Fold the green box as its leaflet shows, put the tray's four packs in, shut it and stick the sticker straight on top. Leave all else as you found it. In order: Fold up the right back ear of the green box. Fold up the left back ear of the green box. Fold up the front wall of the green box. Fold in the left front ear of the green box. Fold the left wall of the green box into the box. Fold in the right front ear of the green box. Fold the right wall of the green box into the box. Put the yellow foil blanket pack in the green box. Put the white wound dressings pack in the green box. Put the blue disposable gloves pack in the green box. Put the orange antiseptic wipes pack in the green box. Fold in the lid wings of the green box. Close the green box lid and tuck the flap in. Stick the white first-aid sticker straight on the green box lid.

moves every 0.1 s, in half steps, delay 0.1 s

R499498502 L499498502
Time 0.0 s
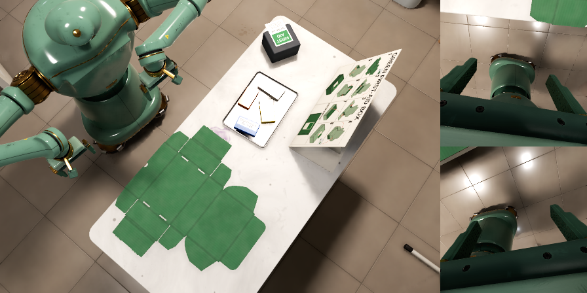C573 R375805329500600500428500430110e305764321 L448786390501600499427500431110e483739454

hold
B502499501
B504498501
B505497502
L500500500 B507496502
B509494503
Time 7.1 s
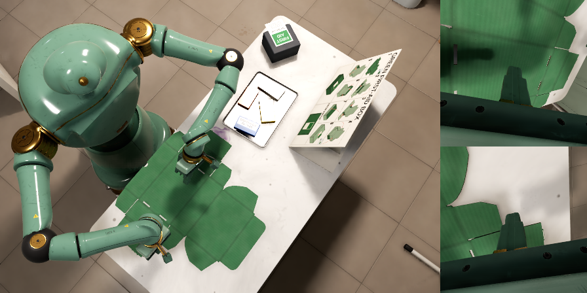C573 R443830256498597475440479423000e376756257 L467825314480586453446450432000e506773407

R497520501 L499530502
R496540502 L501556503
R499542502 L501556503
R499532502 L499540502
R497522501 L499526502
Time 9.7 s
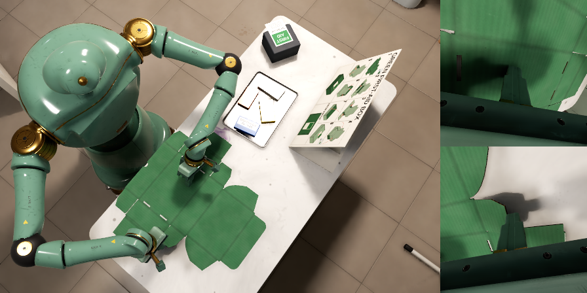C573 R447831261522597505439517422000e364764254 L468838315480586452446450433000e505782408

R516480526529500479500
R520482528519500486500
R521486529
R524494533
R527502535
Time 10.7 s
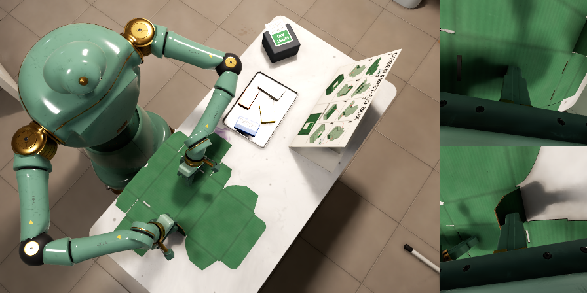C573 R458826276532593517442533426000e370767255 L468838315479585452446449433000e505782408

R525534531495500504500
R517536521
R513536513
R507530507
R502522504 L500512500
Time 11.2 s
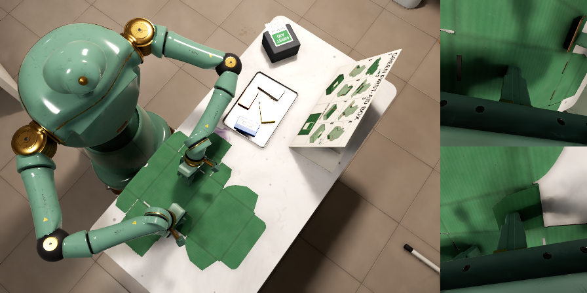C573 R464835283528595513440527424000e380769258 L468838315479585452446449433000e505782408

R500512500 L502490504
R500510500 L508462510
L516424518
R500506500 L526402530501500498500
R500490500 L547412556507500493500
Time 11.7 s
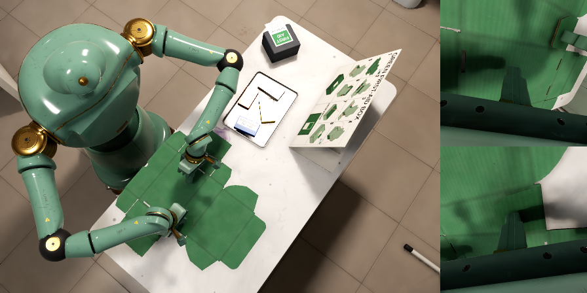C573 R464837284528595513441528424000e380770258 L469830317480586453446450432000e507776410

R500468500 L569434581513500487500
R500438500 L579452597517500485500
R498424499499500502500 L580460603518500484500
R493432488497500508500 L583464605518500484500
R487452479493498514500 L585466606518498484500
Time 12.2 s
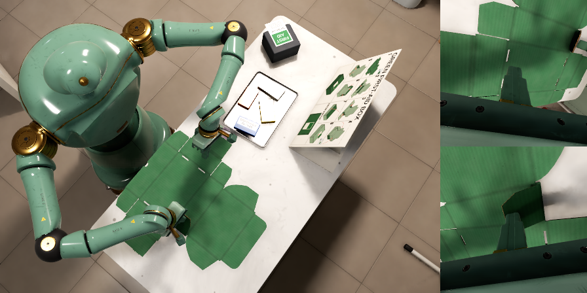C573 R464826283527595512441527424000e380765258 L487812338490592462441464428000e509762430

R481470475490498522500 L587466607518498484500
R479482474486498527500 L581468601518500484500
R479488471485498529500 L551480564514500490500
R479492471486500527540 L518494524
R486494478492500519540
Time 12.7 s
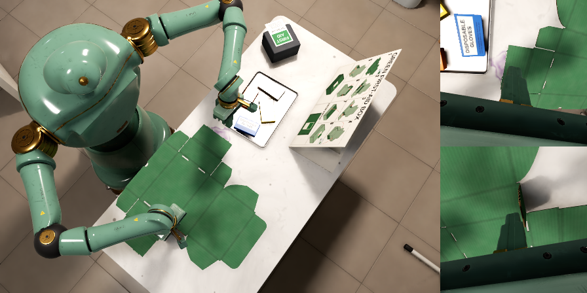C573 R460817277508600504439508421000e385754261 L507804363503597475438481423000e506757449

R496496492497500508540
R499500502499500502519
hold
hold
hold
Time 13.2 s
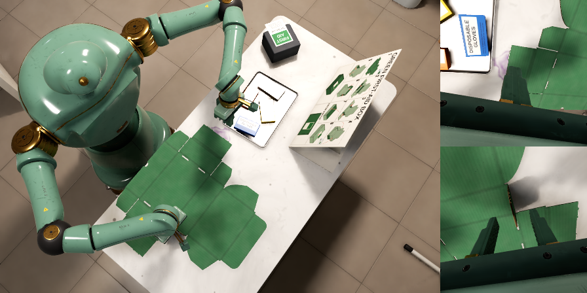C573 R458817275500600500438500421050e388752262 L507804363503597476438483423000e506757449

hold
R501536503
R502570504500498500500
R503572502
R503550502
R501526503
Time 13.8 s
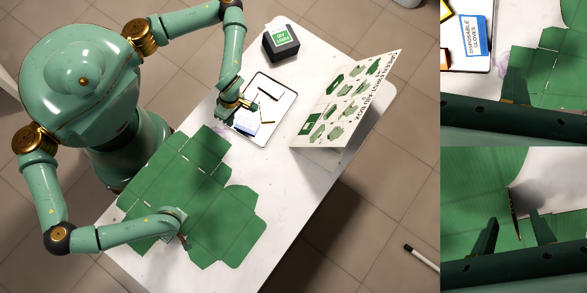C573 R459828275499600500439500421050e389758262 L507805363503597476438483423000e506757449

hold
hold
R500498500498500499460
R500500500500500500460
R497500501500500500468
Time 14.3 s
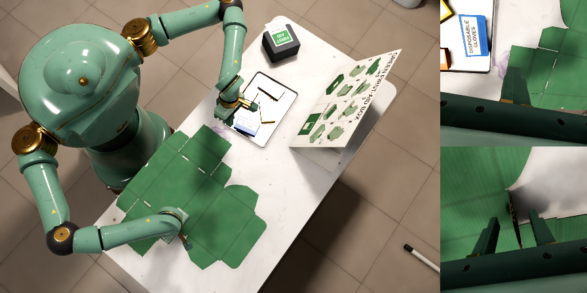C573 R459831275500600500439500421032e390760262 L507804363503597476438483423000e506757449

hold
R500498500
R506494495
R513492487
R526492476
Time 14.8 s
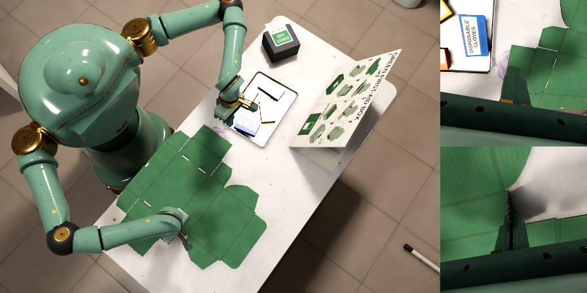C573 R459831275500600500439500421002e390760262 L507804363503597476438483423000e506757449

R534496468
R538498465498502499500
R537500467
R528502473498502499500
R518504484
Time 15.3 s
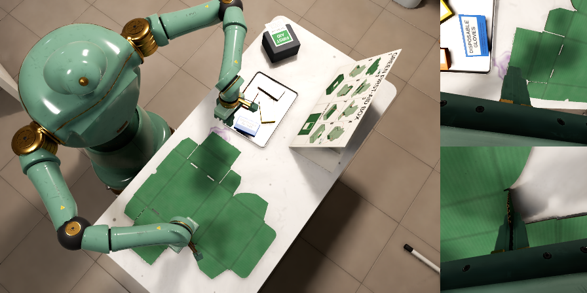C573 R468831267500600500438500421002e398761266 L507804363503597476438483423000e506757449

R508504491
hold
hold
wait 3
R500496500
hold
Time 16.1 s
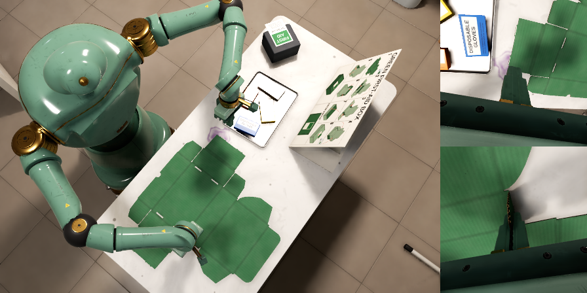C573 R471832264500600500438500422002e400762268 L507804363503597476438483423000e506757449

hold
hold
R499498502500500500538 L514520451510500492500
R499494502 L527542404519500486500
R499476497 L531556380526500484500
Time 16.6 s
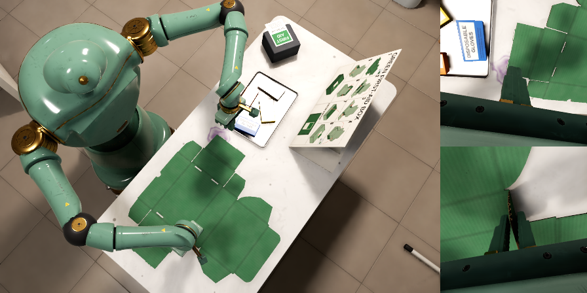C573 R471831265500600500438500421029e400762268 L509807356506598480438488423000e507756444

R498450499 L533558384525500481500
R499434502 L535566398524500480500
R498438511503502495460 L539580415522500481500
R486466553519502476500 L534584439517500485500
R474496598535502456500 L524576461511500488500
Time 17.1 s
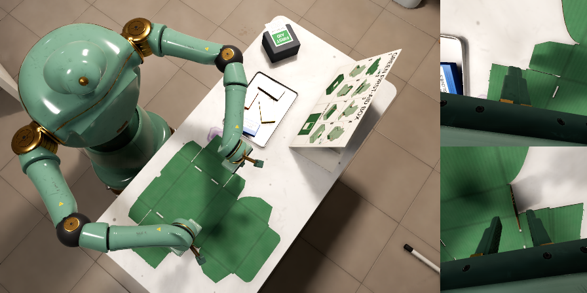C573 R471818266504600502438504422025e398755267 L518826330520598504438515423000e505761402

R478532611539504449500 L511556481506500492500e483530462
R490560600537504453500 L505542493e491520482
R498572571528502466500 L504530498
R499566540518500481500 L500520500
R498552521508500491500 L498508499
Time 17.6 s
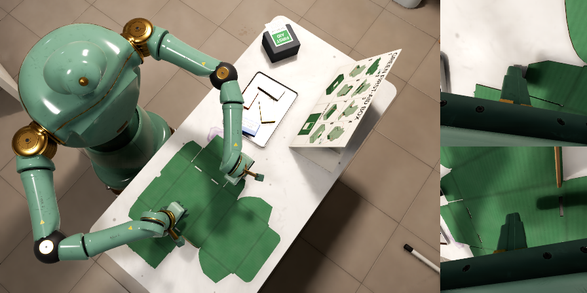C573 R467830289539588528445547431000e376772257 L521838326524597508439521423000e501769392

R497542508
R499530502
R500520500
L498510499
hold
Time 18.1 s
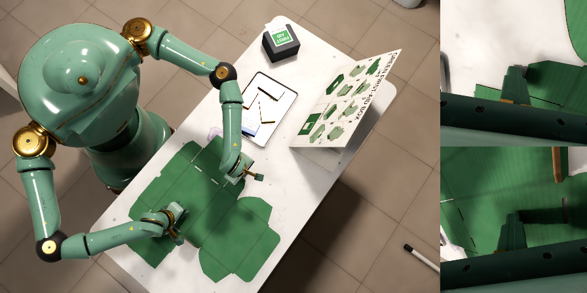C573 R467837290542586530447550432000e375778257 L521838326524597508439521423000e501769392

R500510500
hold
L497508498
R500514500 L491504496
R500518500 L484498492
L483498486
L489498485
hold
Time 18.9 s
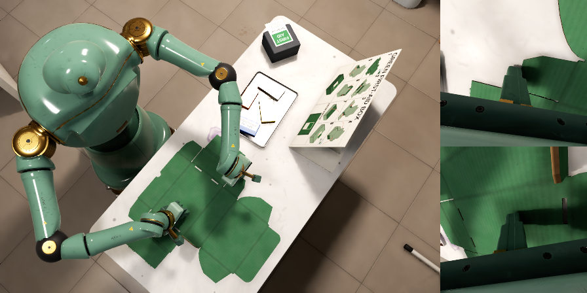C573 R467838290542585530447550432000e375779257 L519838324524597508439522424000e500769390

hold
L495496494
L495492494496502502500
L493486493493502507500
L493482493487500513500
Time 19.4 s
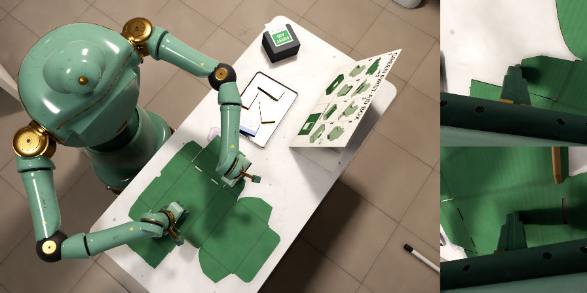C573 R467838290542586530447550432000e375779257 L519837324524597507439521424000e500769390

L491480492478500519500
L491480489471500524500
L489480488469500525500
L487480487469500525500
L484480484470500526500
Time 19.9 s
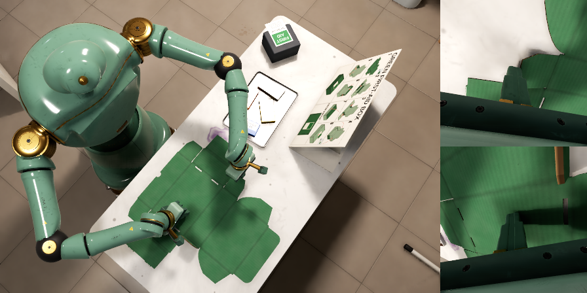C573 R467838290542586530447550432000e375779257 L518832323508599486438494422000e504769400

L484480482470500526500
L480480479470502526500
L480480476471502524500
L478482475482500516500
L476486474
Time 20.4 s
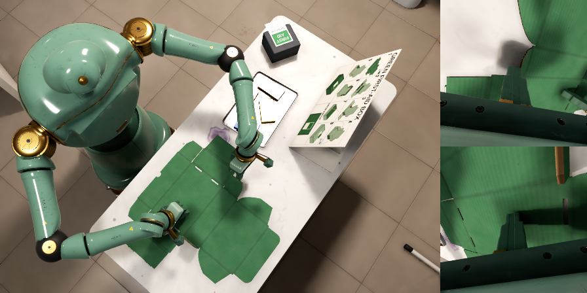C573 R467838290542586530447550432000e375779257 L515826318487591461442462428000e507774410

L474492470
L472500466
L468512461505502496500
L467522460510502492500
L468518459512500489500
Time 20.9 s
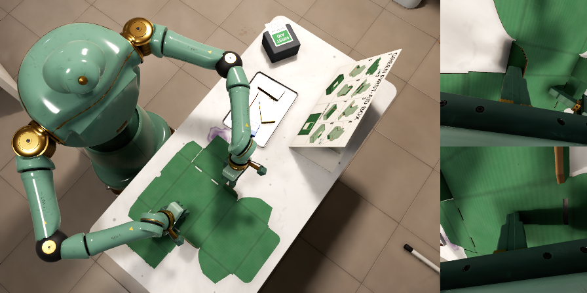C573 R467838290542586530447550432000e374779257 L507825310488592462442462428000e505773404

L469518460512500489500
L473526465510500492500e476494450
L477534470
L483536479
L489536485500500500500
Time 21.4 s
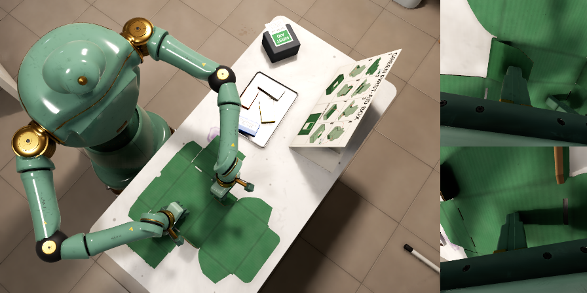C573 R467838290542586530447550432000e375779257 L500831301494595470440472425000e500773390

L494530491
L498524496
hold
L500508500
hold
L496502502502502501500
L474474516503510499500
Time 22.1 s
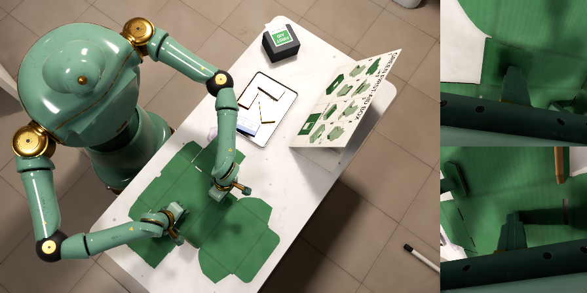C573 R467838290542586530447550432000e375779257 L499836299494595469440472425000e498776388

L446448533503524499500
L426456544504546498500
L416486549507562500500
L408502553510572500500
L407504555508574498500
